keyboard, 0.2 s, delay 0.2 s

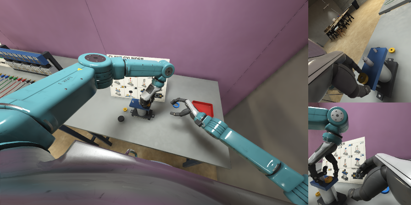R 103 479 308, -84 50 23, 15 -19 97, 46, tips 15 16 124, 21 77 125, 4 77 125. L -36 491 345, 0 100 0, 73 0 68, 25, tips 15 -19 124, 15 -74 125, 7 -43 74. Base. Head 14 54. Camera 633, 0 81 58, 100 0 0

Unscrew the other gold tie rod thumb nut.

R> x1 L> x8 thumb 0 -7 0 index 0 7 0
